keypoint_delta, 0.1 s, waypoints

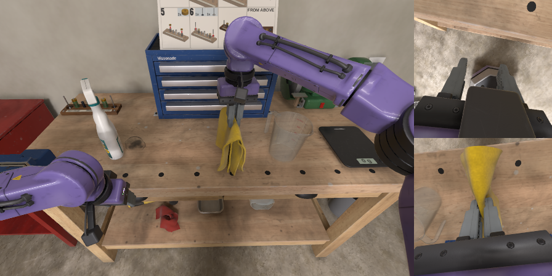R 75 328 435, 0 100 0, -99 0 -11, 10. L -228 461 265, -1 94 34, 100 0 2, 52. Base. Head 0 42. Camera 1404, 0 67 74, 100 0 0

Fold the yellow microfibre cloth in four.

R539498502493500500503500501 L500501499500499501500499502 B500500500 E500501
